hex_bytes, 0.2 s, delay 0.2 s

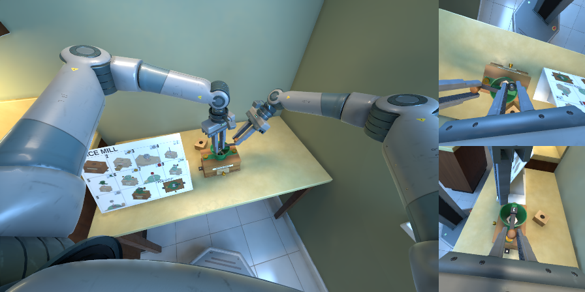R 85 528 502, -62 77 -17, -26 0 97, 27. L -3 505 433, 0 100 0, -78 0 -62, 25. Base. Camera 712, 0 75 66, 100 0 0

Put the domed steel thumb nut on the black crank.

800800800800800800CA180A7758417F38035EAFFF800800800
